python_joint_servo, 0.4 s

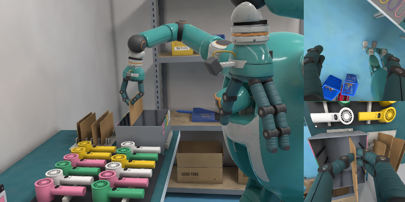R joints 100 112 -87 127 95 -79 66, 353 -425 207, 14 -11 -98, 86 -48 18, 0, tips 0 -7 144, 12 7 146, -12 7 146. L joints 91 99 -54 115 -66 103 -47, 359 357 316, 0 0 -100, 0 -100 0, 126, tips 0 75 145, 12 -74 147, -12 -74 147. Torso joints 470. Base. Camera 687 801 497, -32 -92 -23, -94 34 -5
right.servo_j([1.742, 1.956, -1.519, 2.221, 1.655, -1.376, 1.154])
right.gripper.move(0.000)
right.move_thumb(0.000, -0.007, 0.144)
right.move_index(0.012, 0.007, 0.146)
right.move_middle(-0.012, 0.007, 0.146)
left.servo_j([1.594, 1.731, -0.945, 2.010, -1.150, 1.798, -0.824])
left.gripper.move(0.126)
left.move_thumb(0.000, 0.075, 0.145)
left.move_index(0.012, -0.074, 0.147)
left.move_middle(-0.012, -0.074, 0.147)
torso.move(0.470)
base.move(0.000, 0.000, 0.000)

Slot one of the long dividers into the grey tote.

right.servo_j([1.718, 1.951, -1.533, 2.228, 1.631, -1.344, 1.164])
right.move_thumb(0.000, 0.020, 0.126)
right.move_index(0.012, -0.017, 0.133)
right.move_middle(-0.012, -0.016, 0.133)
